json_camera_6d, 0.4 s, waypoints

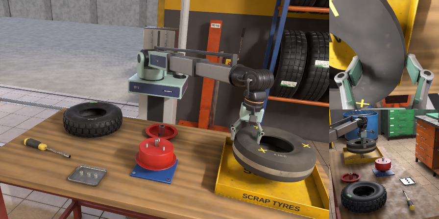R 295 110 931, -8 92 39, -97 -16 18, 75. Base. Camera 586, 5 -92 -39
{"arm": {"position": [0.295, 0.110, 0.931], "rotation": [-0.229, 0.365, -0.902, -0.970, -0.164, 0.180], "gripper": 0.075}, "base": [0.000, 0.000, 0.000]}

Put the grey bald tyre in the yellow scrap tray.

{"arm": {"position": [0.294, 0.116, 0.935], "rotation": [-0.229, 0.368, -0.901, -0.972, -0.133, 0.193], "gripper": 0.065}, "base": [0.000, 0.000, 0.000]}
